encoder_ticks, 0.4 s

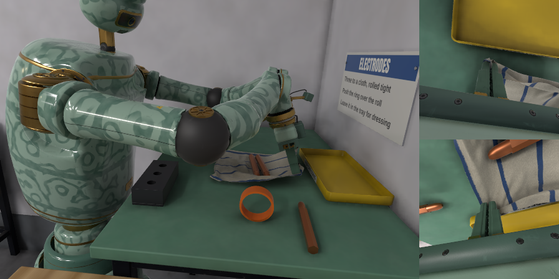R joints 98 22 -76 88 102 -114 -74, 627 -94 913, 34 -3 -94, 11 99 1, 2. L joints 89 15 -59 78 94 -121 -93, 660 84 915, 35 -3 -94, -10 -99 -1, 2. Torso joints 207. Base. Camera 446 -752 1184, -5 95 -30, 100 6 3
3163,2299,1178,3051,3212,750,1210,2,3056,2217,1374,2939,3118,670,984,2,207,0,0,2048

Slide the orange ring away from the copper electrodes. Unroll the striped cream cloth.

3125,2282,1189,2989,3129,804,1137,0,3021,2211,1375,2916,3036,738,927,0,207,0,0,2048
